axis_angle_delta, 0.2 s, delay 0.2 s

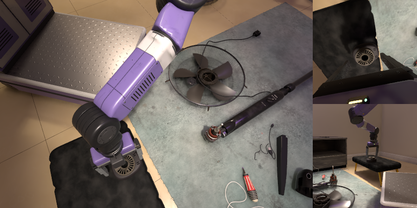R 511 -504 278, 9 -15 -98, 76 64 -3, 110. Camera 642 -551 872, -12 43 -89, 97 24 -1

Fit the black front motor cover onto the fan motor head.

position: 0.0 0.0 -1.8; rotation: 0.46 0.72 -0.52 0.1; gripper: 8.8
